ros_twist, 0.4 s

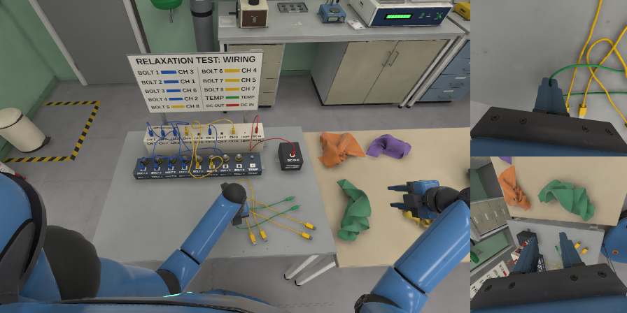R 527 -376 1125, 47 21 -86, -80 -31 -51, 40. L 416 100 890, 1 -1 -100, 46 -89 1, 3. Base. Head 15 54. Camera 102 18 1755, 57 15 -81, 25 -97 0

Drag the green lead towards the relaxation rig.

right_twist: {linear: {x: 0.000, y: 0.000, z: 0.000}, angular: {x: 0.00, y: 0.00, z: 0.00}}
right_gripper: {position: 0.040}
left_twist: {linear: {x: 0.014, y: 0.012, z: 0.281}, angular: {x: -0.68, y: -0.34, z: 0.00}}
left_gripper: {position: 0.000}
cmd_vel: {linear: {x: 0.000, y: 0.000}, angular: {z: 0.000}}
head: {pan: 0.00, tilt: 0.00}
